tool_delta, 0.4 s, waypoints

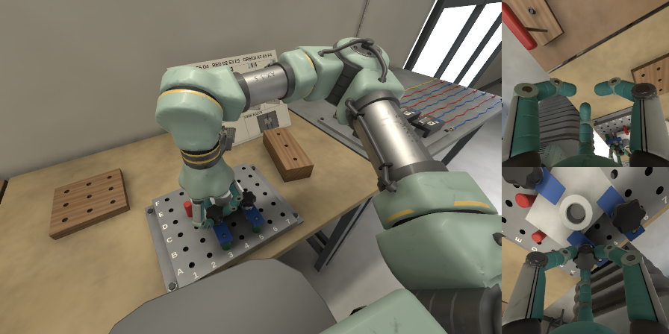R -75 358 244, 0 100 0, 67 0 -74, 30, tips 0 -23 146, 21 11 146, -20 12 146. L -512 255 52, 0 100 0, -54 0 84, 30, tips 0 23 133, 20 -12 132, -20 -12 132. Base. Head -22 43. Camera 469, 0 68 73, 100 0 0

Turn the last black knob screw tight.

R499501499501500607485t500518492i477489487m522486487 L500500500500500500501t500500500i500500500m500500500 B500500500 E501500
